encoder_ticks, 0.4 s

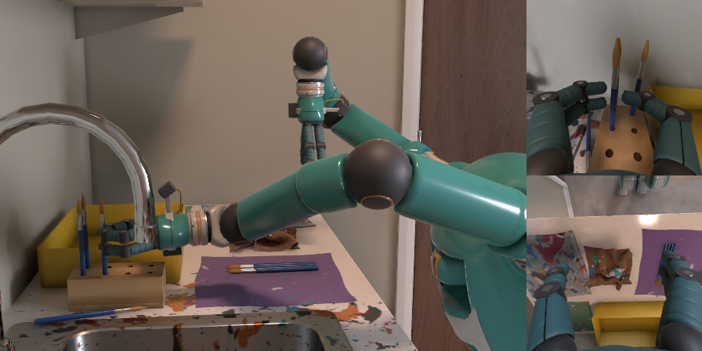R joints 142 80 -63 110 128 -115 -17, 387 -209 176, -1 0 -100, 0 100 0, 126, tips 0 -75 146, 12 74 147, -12 74 147. L joints 142 49 -117 89 -164 62 29, 794 111 119, 100 6 -4, 6 -100 0, 18, tips 0 18 129, 12 -17 131, -12 -17 131. Torso joints 332. Base. Camera 637 1159 412, -11 -98 -18, -99 11 -1
3667,2961,1337,3299,3505,743,1853,126,0,-75,146,12,74,147,-12,74,147,3659,2605,718,3061,177,2757,2376,18,0,18,129,12,-17,131,-12,-17,131,332,0,0,2048

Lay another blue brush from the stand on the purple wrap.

3667,2961,1337,3299,3505,743,1853,126,0,-75,146,12,74,147,-12,74,147,3655,2600,720,3048,177,2749,2374,18,0,18,129,12,-17,131,-12,-17,131,332,0,0,2048
